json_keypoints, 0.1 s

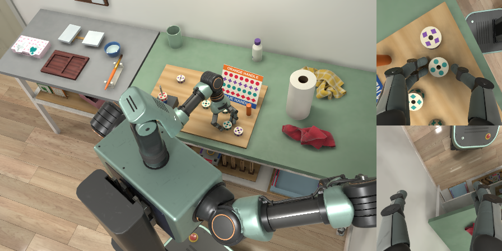R 374 -357 154, 0 0 -100, 0 100 0, 126, tips 0 -75 146, 12 74 147, -12 74 147. L 517 190 33, -6 -33 -94, -98 18 0, 45, tips 0 32 145, 12 -31 147, -12 -30 146. Base. Camera -185 -492 1516, 33 45 -83, 68 -72 -12
{"right": {"points": [374.2, -357.3, 273.7, 374.1, -430.1, 153.5, 374.0, -284.0, 153.8], "thumb": [0.0, -74.9, 145.6], "index": [11.5, 73.6, 146.7], "middle": [-11.5, 73.6, 146.7]}, "left": {"points": [523.9, 229.3, 146.0, 485.2, 196.2, 32.6, 549.1, 184.3, 32.9], "thumb": [0.0, 31.7, 145.3], "index": [11.5, -30.8, 146.8], "middle": [-11.5, -30.2, 146.2]}, "base": [0.0, 0.0, 0.000]}

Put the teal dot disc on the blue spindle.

{"right": {"points": [374.6, -357.3, 273.5, 374.4, -430.2, 153.5, 374.3, -284.1, 153.6]}, "left": {"points": [523.7, 229.0, 144.1, 495.2, 193.8, 31.0, 537.3, 185.9, 30.9], "thumb": [0.0, 20.2, 145.3], "index": [11.5, -18.8, 145.8], "middle": [-11.5, -19.5, 147.1]}, "base": [0.0, -0.1, 0.000]}
